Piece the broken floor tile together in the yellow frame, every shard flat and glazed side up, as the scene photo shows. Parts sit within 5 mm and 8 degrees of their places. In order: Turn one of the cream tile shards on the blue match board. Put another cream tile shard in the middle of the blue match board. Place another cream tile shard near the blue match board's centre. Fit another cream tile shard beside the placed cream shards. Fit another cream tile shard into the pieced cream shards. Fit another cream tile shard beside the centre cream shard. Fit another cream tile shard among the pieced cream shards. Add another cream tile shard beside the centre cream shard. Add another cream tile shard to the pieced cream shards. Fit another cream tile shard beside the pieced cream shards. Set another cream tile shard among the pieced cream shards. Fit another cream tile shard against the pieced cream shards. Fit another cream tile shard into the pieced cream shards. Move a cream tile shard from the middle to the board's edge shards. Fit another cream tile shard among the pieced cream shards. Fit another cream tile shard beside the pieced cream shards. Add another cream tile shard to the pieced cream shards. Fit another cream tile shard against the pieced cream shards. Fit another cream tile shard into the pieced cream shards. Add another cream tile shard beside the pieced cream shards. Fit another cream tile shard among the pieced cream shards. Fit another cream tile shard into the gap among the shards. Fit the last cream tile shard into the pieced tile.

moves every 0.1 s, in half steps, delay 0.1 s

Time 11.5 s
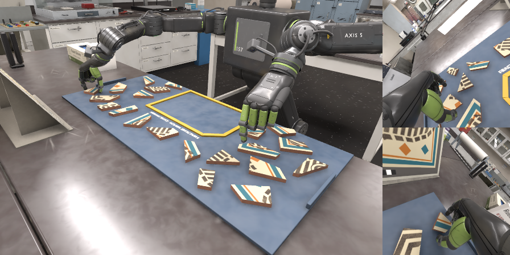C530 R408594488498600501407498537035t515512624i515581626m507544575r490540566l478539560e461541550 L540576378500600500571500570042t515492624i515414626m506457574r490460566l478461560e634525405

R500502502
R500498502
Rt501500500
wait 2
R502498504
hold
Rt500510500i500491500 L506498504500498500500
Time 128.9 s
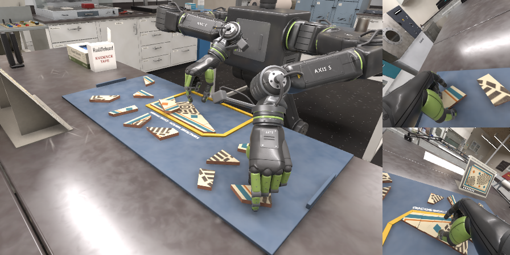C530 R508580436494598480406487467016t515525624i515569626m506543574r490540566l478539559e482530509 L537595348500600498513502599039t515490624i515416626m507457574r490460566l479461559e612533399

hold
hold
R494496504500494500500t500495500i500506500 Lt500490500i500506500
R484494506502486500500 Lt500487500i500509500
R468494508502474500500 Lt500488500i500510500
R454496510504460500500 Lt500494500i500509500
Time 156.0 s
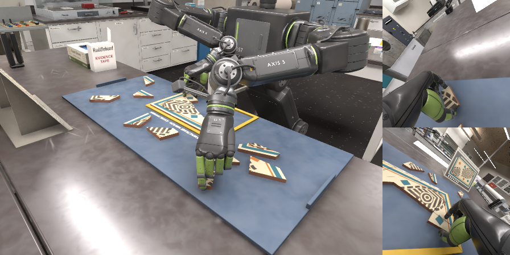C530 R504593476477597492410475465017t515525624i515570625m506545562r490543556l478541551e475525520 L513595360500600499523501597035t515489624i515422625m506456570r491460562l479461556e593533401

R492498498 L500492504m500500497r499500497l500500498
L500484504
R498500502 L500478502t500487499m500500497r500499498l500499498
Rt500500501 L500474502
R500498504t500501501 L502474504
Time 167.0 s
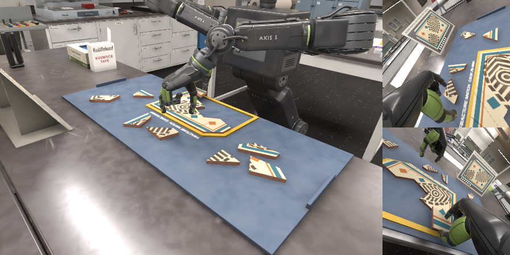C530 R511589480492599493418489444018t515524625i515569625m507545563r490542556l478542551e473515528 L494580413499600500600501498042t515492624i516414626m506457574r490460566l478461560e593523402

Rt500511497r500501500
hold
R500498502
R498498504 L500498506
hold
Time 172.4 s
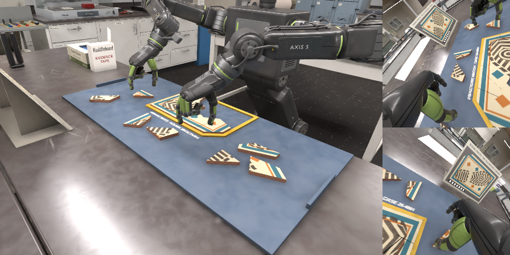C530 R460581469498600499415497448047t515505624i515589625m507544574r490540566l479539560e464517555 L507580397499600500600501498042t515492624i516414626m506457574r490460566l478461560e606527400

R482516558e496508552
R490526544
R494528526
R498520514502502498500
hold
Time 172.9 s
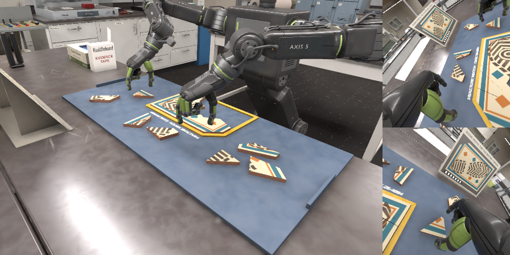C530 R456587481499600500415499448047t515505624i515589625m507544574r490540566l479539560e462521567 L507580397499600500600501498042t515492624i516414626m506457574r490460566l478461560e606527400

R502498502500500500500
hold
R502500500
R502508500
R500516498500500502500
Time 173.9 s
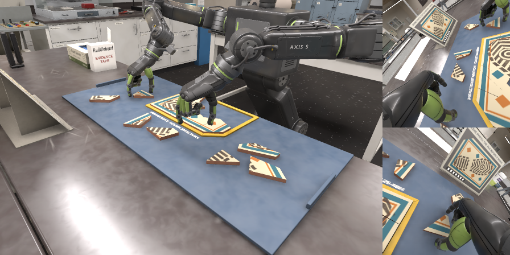C530 R456594480498600500414499448047t515505624i515589625m507544574r490540566l479539560e462524566 L507580397499600500600501498042t515492624i516414626m506457574r490460566l478461560e606527400

hold
R502498502
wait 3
Rt500513500i500489500
hold
Rt500512500i500489500
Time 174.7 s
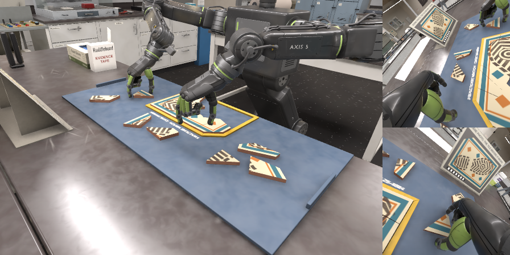C530 R456594480498600500414499448042t515508624i515586626m507544574r490540566l479539560e462524566 L507580397499600500600501498042t515492624i516414626m506457574r490460566l478461560e606527400

Rt501499500i501499500
Rt501503500i501495500m500500499r500500499l500500498
Rt501505499i501493499m500500497r500500497l501500497
Rt500507499i500492499
Rt500508499m500500497r500500497l501501497
R502490502m500500497r500500497
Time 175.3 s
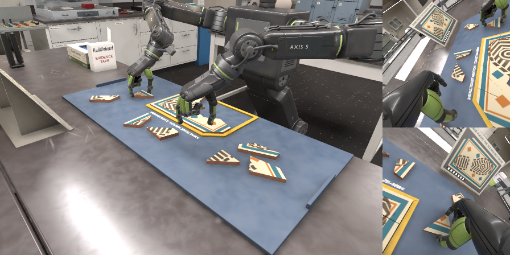C530 R456594480498600500414499448033t515513624i515579625m507544571r490540563l479539557e462524566 L507580397499600500600501498042t515492624i516414626m506457574r490460566l478461560e606527400

R502474502m500500497r500500497l500500498
R508462502m500500497r500500497l500500498e506476500
R518460498
R540464494m500500497r500501498l500501498
R566472488498498502500
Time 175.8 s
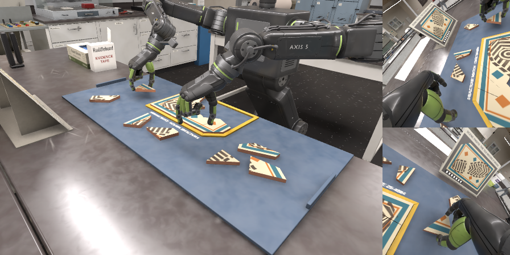C530 R459587480498600500414498448033t515514624i514580625m507544567r490540559l479540554e463520566 L507580397499600500600501498042t515492624i516414626m506457574r490460566l478461560e606527400

R588482485
R604490481498500502500m500501499r499501499 L502498502
R616496479498500502500e517478414
R620500479498500502500e525478402
R618498479498500502500e533486396
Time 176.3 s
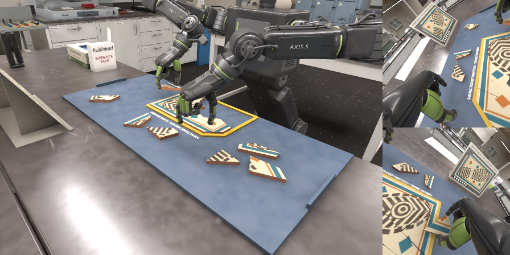C530 R486583474496600498415495448034t515514624i514580625m507545564r490541557l478541552e465515551 L507580397499600500600501498042t515492624i516414626m506457574r490460566l478461560e606527400

R616500481498500502500e545490392
R610504481498500502500
R596510485498500502500
R574518491
R546524494498500500500
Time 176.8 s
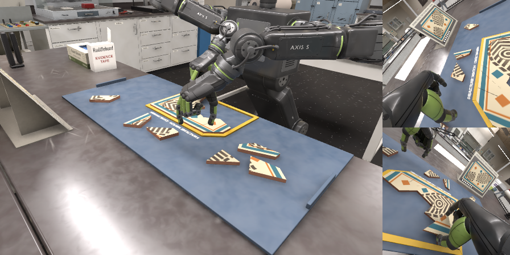C530 R515585468493600496415492448034t515514624i514580625m507545564r490541557l478541552e477513523 L507580397499600500600501498042t515492624i516414626m506457574r490460566l478461560e606527400

R524522498
hold
R502500502
hold
hold
R498502502500496498500
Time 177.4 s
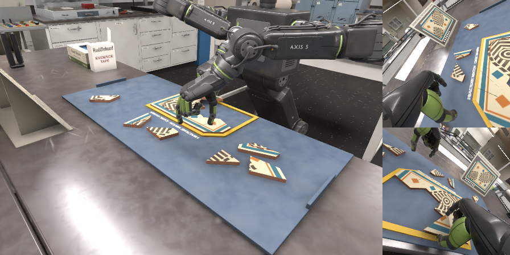C530 R520589467493600495415492448034t515514624i514580625m507545564r490542557l478541552e481516515 L507580397499600500600501498042t515492624i516414626m506457574r490460566l478461560e606527400

R494506502498496498500t499508500i502493500r500501500
R494506502
R498504502
R502504502
R502506502
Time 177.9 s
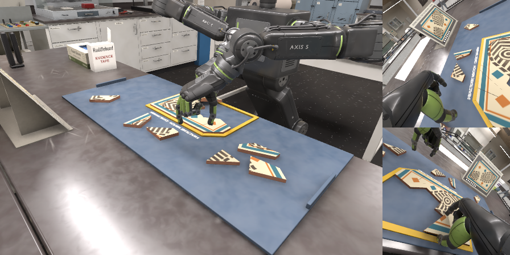C530 R519591467494600494416492447034t514514625i516580626m507545564r490542558l478541552e480517516 L507580397499600500600501498042t515492624i516414626m506457574r490460566l478461560e606527400

hold
hold
hold
Rt501504500i500496500
Rt500501500i500500501
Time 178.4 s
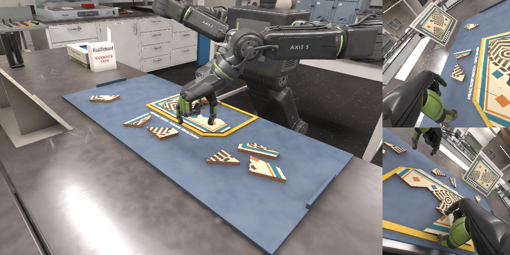C530 R519592467494600494416492447033t514514625i516580626m507545564r490542558l478541552e480518516 L507580397499600500600501498042t515492624i516414626m506457574r490460566l478461560e606527400

Rt500498500i500502500
Rt499496500i500504500
Rt500496500
Rt500496500m500499503r500500502l500500502
Rt501498500m500499506r500498503l501498503
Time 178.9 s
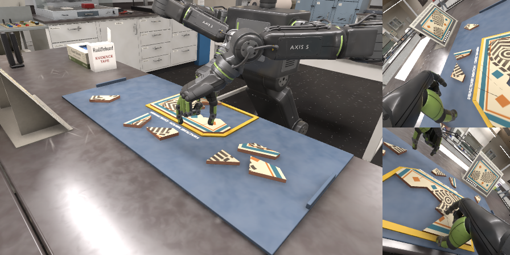C530 R519592467494600494416492447040t514510625i516585626m507545564r490542558l478541552e480518516 L507580397499600500600501498042t515492624i516414626m506457574r490460566l478461560e606527400

Ri499500499m500500506r500497504l501497503
R500498502m500500506r500498504l501498503
R496498500l500500502
R496498498m500499503r500500502l500500502
Rr500500502
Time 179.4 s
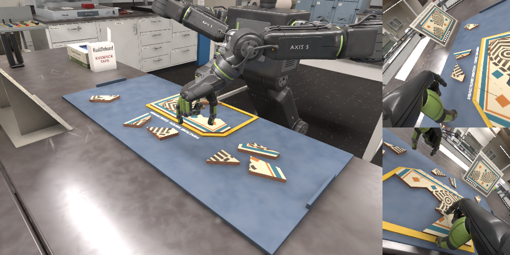C530 R518592467494600494416492447041t515508625i515585625m507544573r490539563l479538557e480518516 L507580397499600500600501498042t515492624i516414626m506457574r490460566l478461560e606527400

R500500502l501500502
Rr500500502
R500492504r500501501l500501501
R502484506r500501501
R502474506
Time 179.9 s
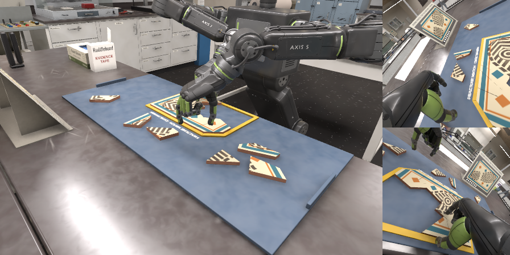C530 R518591467494600494416492447041t515508625i515585625m507543574r490540566l479538559e480518516 L507580397499600500600501498042t515492624i516414626m506457574r490460566l478461560e606527400

R502468504e500476510
R500474502
R500486502
hold
hold
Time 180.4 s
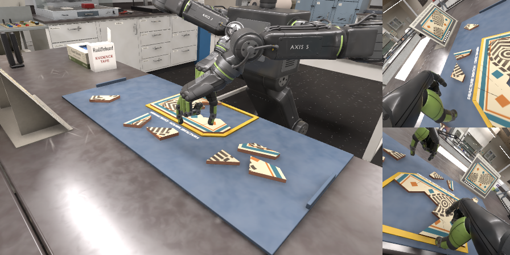C530 R518585467494600494416492447041t515508625i515585625m507543574r490540566l478539560e480514518 L507580397499600500600501498042t515492624i516414626m506457574r490460566l478461560e606527400

hold
R492486504500496500500t500503500i500497500 L490500512498504500500t500496500i499504500
R480474504500492500500 L476502522496510500500
R462474506500488500500t500499500i500499500 L454506538494518500500t501496500i500504500
R444478506500482498500t501503500i501495500m500500499r500500499l500500499 L436508554490524502500t501497500i501503500l500500499
R420482505502476498500t500502500i500499500m500501500r500499500l501500500 L422506563488528504500t500498500i500501500l501500500e422498513
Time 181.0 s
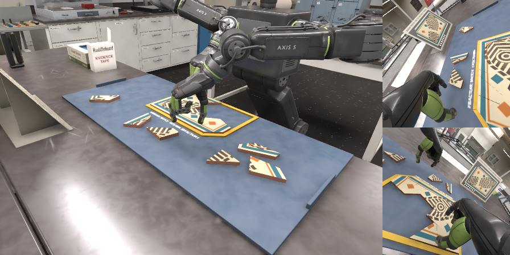C530 R514582467494600494419492442037t515510625i515582625m507543574r490540566l478539560e476512525 L501581401499600497600501491036t515489624i515418626m506457574r490460566l478461560e600527401

R404486505502470498500t500503500i500496500r500500499 L416500569486532506500t500497500i500504500l501500499e416496519
R390490505500466500500t500500499i500502500r500500501 L414498571486532506500t499500500i500499500l501500500e412502525
R384494505500464500500i500502500e467524618 L416498569488532506500t500501500i500499500e414510529
R382498505502462500500t500499500e479524602 L424504561490530508500t500501500e422516531
R380496505502462500500 L432510556490526508500
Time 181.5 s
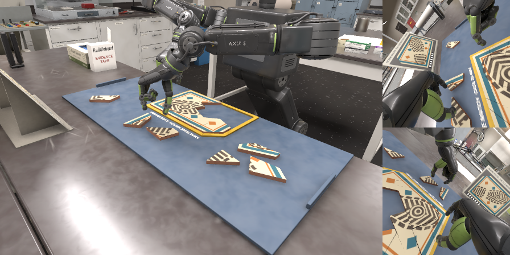C530 R483579468498600495441495419036t515512624i515581625m507544574r490540566l479539560e464516554 L475582420491599486591502459034t515487624i515420626m506457574r490460566l479461559e577527406

R380498505502462500500 L454524540494518506500
R380498503502462500500 L474534524496512504500
R384498501502462500500 L490522510
R388498501502462502500
R394502503500464502500
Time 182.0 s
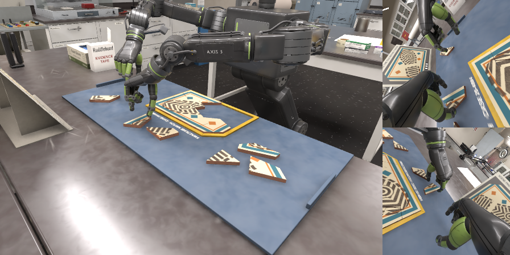C530 R450579469501600498474498404036t515512624i515582625m507544574r490540566l479539560e462523569 L465588428486597483585503448034t515487624i515420626m506457574r490460566l479461559e566533412

R402508503502468502500
R418514501502472502500 L502498500
R436522502500478502500
R458528502500486504500
R476530502500492504500e500516476
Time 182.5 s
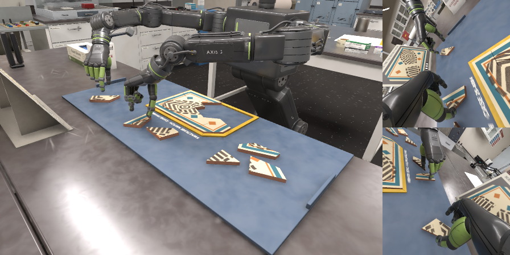C530 R426584470501600499499499400036t515512624i515582625m507544574r490540566l479539560e460534561 L465588427486597483585503448034t515487624i515420626m506457574r490460566l479461559e566533412

R490520500500496502500
hold
hold
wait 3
R504496500 L504498500
R506496498 L504498498
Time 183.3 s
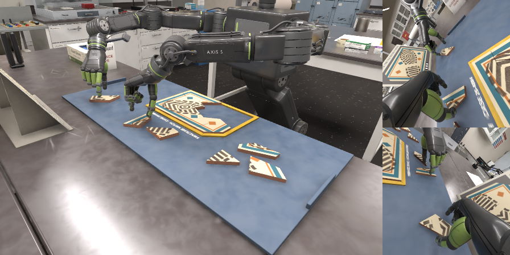C530 R424588470500600499502499400036t515512624i515582625m507544574r490540566l479539560e460536558 L465588427486597483585503448034t515487624i515420626m506457574r490460566l479461559e566533412

L504498498
hold
hold
L504508498
L502518496
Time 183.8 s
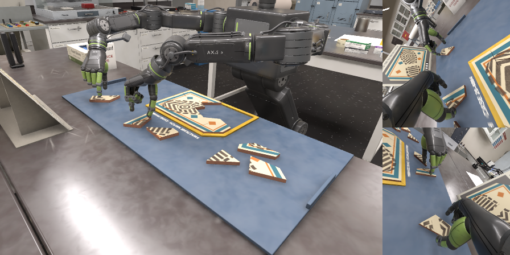C530 R424588470500600499502499400036t515512624i515582625m507544574r490540566l479539560e460536558 L465588427486597483585503448034t515487624i515420626m506457574r490460566l479461559e566533412

L502524496
L502524498
L502518498
L504510500
L504502502
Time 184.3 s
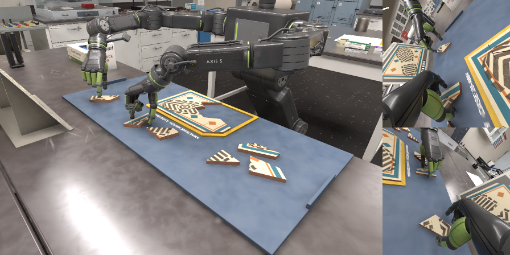C530 R424588470500600499502499400036t515512624i515582625m507544574r490540566l479539560e460536558 L465595426486597483585503448034t515487624i515420626m506457574r490460566l479461559e565537412

hold
hold
hold
Lt501488500i500512500
hold
Lt501488500i500513500
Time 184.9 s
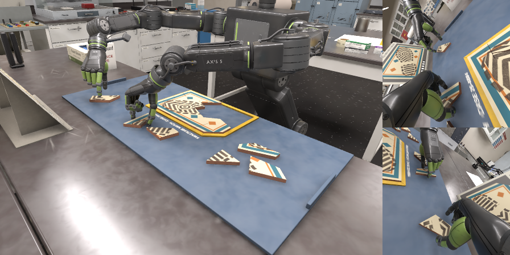C530 R424588470500600499502499400036t515512624i515582625m507544574r490540566l479539560e460536558 L465595426486597483585503448026t514482625i515426626m506457574r490460566l479461559e566537412

Lt501499500i500503500
Lt501496499i501506498m500500499r500500499l500500499
Lt501492498i501510497m500500497r500500497l500500498
Lt501489498i501512497l500500497
Li501510498m500500497r500500497
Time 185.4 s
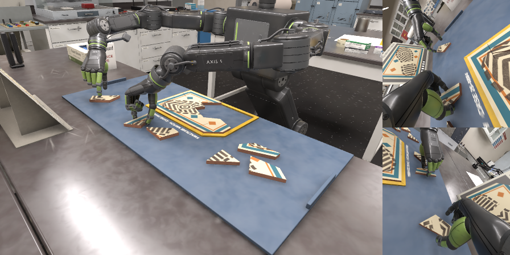C530 R424588470500600499502499400036t515512624i515582625m507544574r490540566l479539560e460536558 L465595426486597483585503448021t514480624i515431625m506457572r490460564l479461558e565537412

Lt501488498i501511498m500500497r500500497l501499497
Lt502488498m500500497r500500497
L502490500m500500497r500500497l500499498
L502476500m500500497r500500497l500500498e498486502
L504464500500496502500t500491498i501508498m500500497l500500498
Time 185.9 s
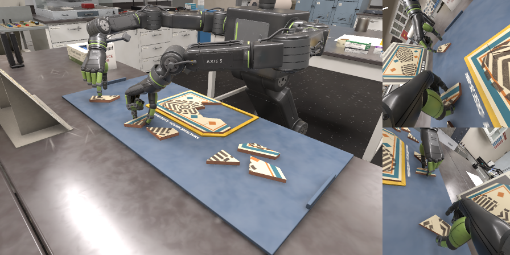C530 R424588470500600499502499400036t515512624i515582625m507544574r490540566l479539560e460536558 L465594426486598483585503448021t515479624i515431626m506457567r490460559l479460554e565537412

L510464500500492502500t500494499i501505499m500499498r499499499l500499498
R504498502 L520470502500482502500i501506499r499498500l500499500
L528474500500470502500t500492499i501508499
L536478500500458500500t500491498i501509498r500499499
L544484500500448500500t500490498i501510497m500500499l500500499
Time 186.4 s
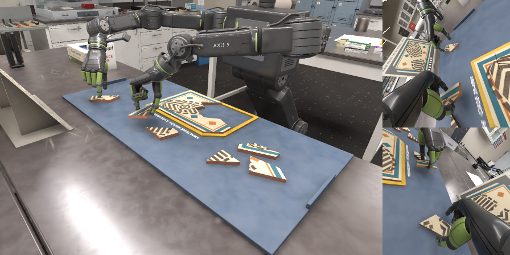C530 R424588470500600499502499400036t515512624i515582625m507544574r490540566l479539560e460536558 L470586426488597480593504464021t515479624i515430626m506456564r490458558l479459553e570528410

L550486502498442502500t501488498i502512497r500499498l500499499
L556488502498434504500l500499499
L560492502500426504500m500499499
L566494502500418504500
L574496505498408502500
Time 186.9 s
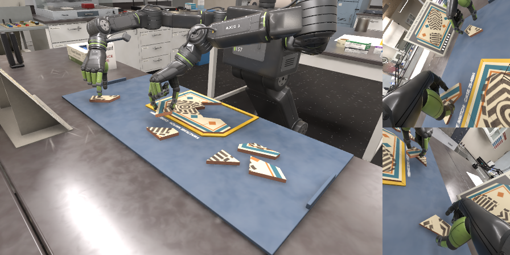C530 R424588470500600499502499400036t515512624i515582625m507544574r490540566l479539560e460536558 L485584427500597477597506524021t514479624i516431625m506455563r490457556l478458551e575517410

L578496505496404502500
L578498503496404502500e462490526
L578498503498406500500e464492526
L580498503498404498500e464480532
L580498503498404498500e468454544
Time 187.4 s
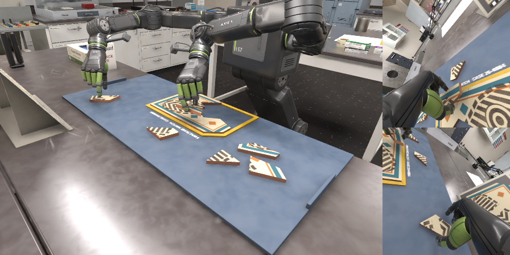C530 R424588470500600499502499400036t515512624i515582625m507544574r490540566l479539560e460536558 L504583428515597482550508586021t514479624i516431625m506455563r490457556l478458551e568514415

L582498503498404498500e478454540
L582498503498406498500e488470528
L578500501498408498500e496476518
L572504500500416496500e502486506
L562508502502428498500e508502492
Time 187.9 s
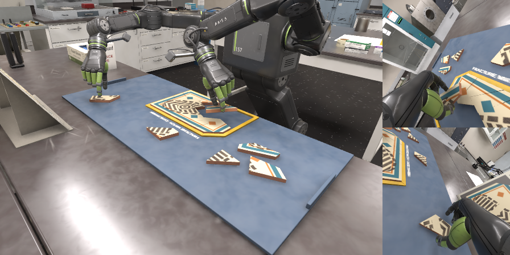C530 R424588470500600499502499400036t515512624i515582625m507544574r490540566l479539560e460536558 L526584428525597499465511593022t514479624i516431625m506455563r490457556l478458551e565504423

L550514502502442498500
L540516502502454498500
L530518502500468498500
L520520502500480498500
L510514502502490498500
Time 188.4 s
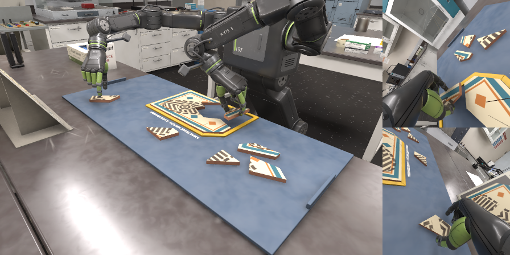C530 R424588470500600499502499400036t515512624i515582625m507544574r490540566l479539560e460536558 L538588429524596512423512563022t514479624i516431625m506455563r490457556l478458551e568506419

L504504500
hold
hold
R502508500 L504504500502498502500
R502518500 L506508498504494504500
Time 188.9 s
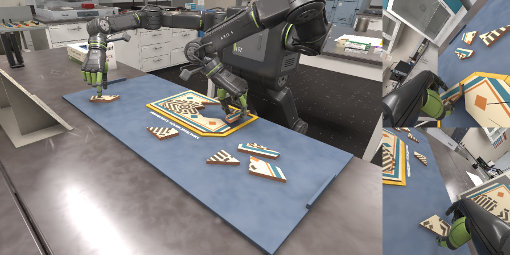C530 R424588470500600499502499400036t515512624i515582625m507544574r490540566l479539560e460536558 L539590429524596513421512560022t514479624i516431625m506455563r490457556l478458551e568507418

R504522500 L506512498504496504500
R504520500 L504514500
R502516502 L502512502
R502510502 L502508500
L500504496
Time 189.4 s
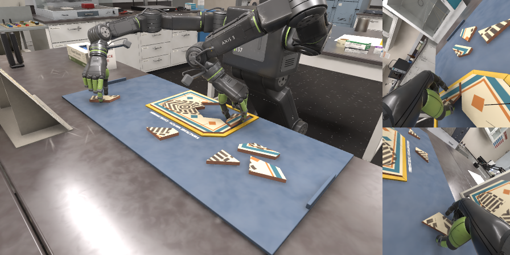C530 R424594470500600499502499400036t515512624i515582625m507544574r490540566l479539560e460539558 L539594429522596516420509559022t514479624i516431625m506455563r490457556l478458551e569509417

L500500494
R502498500 Lt502487498
L502498498
hold
hold
Rt500506500i500494500 Lt501491498i500509498
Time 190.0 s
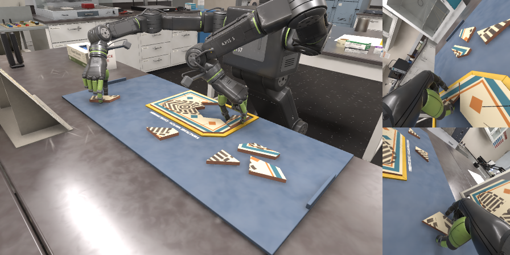C530 R424594470500600499502499400036t515512624i515582625m507544574r490540566l479539560e460539558 L539594428522596516420509559021t515479624i516430625m506455563r490457556l478458551e569510417

Rt500512500i500488500 Lt500497500i500503500
Rt500512500i500488500 Lt500501500i500499500
Rt500511500i500492500 Lt500503500i501497500
Rt500501499i500497499r500500499 Lt500505500i501495500
Rt501506498i501492498m500500498r500500498l500500498 Li500495500m500501505r500501502l500502503
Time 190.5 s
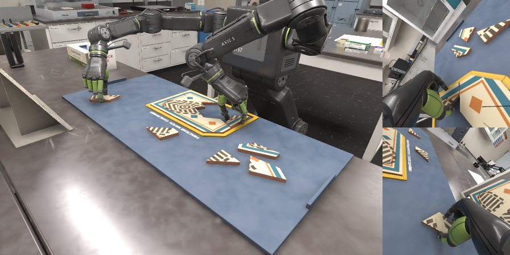C530 R424594470500600499502499400023t515520625i515573626m507544574r490540566l479539560e460539558 L539594428522596516420509559024t515481625i515428626m506455563r490457556l478458551e569510417

Rt501512497i502486497m500500497r500500497l500500497 Lt500502500m500502507r500502506l500501503
Rt501514497m500500497r500500497 Lm500502508r500500505l500501504
Rt501515497i502486497m500500497r500500497l501500497 Lt500499500m500500506r500500503l500500503
Rm500500497r500500497 Lr500500502l500500503
Rm500500497r500500497l501501498 Lm500500502r500500502
